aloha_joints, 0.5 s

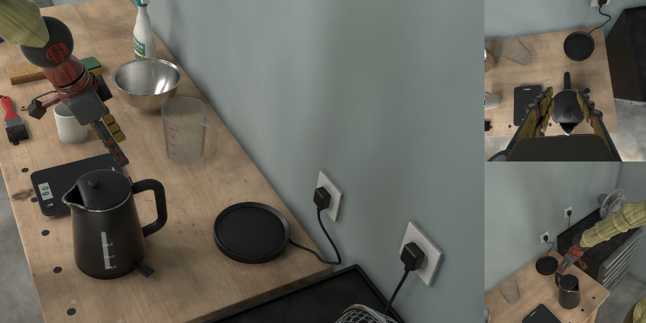R joints -56 2 38 101 -1 18 15, 357 478 1182, 20 29 -94, 68 -73 -8, 52. Torso joints 440. Camera 848 -318 1934, -21 73 -65, 95 32 5
[-0.974, 0.037, 0.659, 1.768, -0.020, 0.313, 0.255, 0.40, 0.440]

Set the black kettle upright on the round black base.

[-0.959, 0.264, 0.586, 1.554, 0.009, 0.553, 0.214, 0.40, 0.440]
